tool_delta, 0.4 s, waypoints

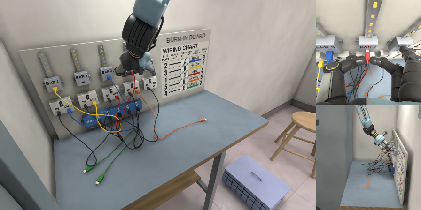R -123 243 697, -25 67 70, 91 -9 41, 7, tips 0 -18 158, 30 95 176, 0 13 161, -30 95 176. Camera 505, -2 51 86, 100 3 0

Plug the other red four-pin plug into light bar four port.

R507502509498500500493t500522484i500500500m500467475r500500500
